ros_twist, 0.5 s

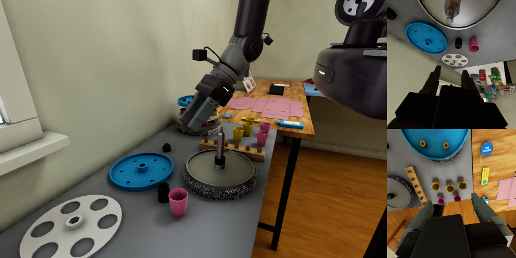R 379 -342 260, 0 0 -100, 0 -100 0, 94. L 412 93 200, 45 45 -77, -70 72 1, 51. Base. Camera 209 515 370, 39 -84 -38, -91 -42 -1

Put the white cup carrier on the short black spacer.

right_twist: {linear: {x: 0.000, y: 0.000, z: 0.000}, angular: {x: 0.00, y: 0.00, z: 0.00}}
right_gripper: {position: 0.094}
left_twist: {linear: {x: 0.144, y: 0.187, z: -0.016}, angular: {x: -0.01, y: 0.00, z: 0.00}}
left_gripper: {position: 0.051}
cmd_vel: {linear: {x: 0.000, y: 0.000}, angular: {z: 0.000}}
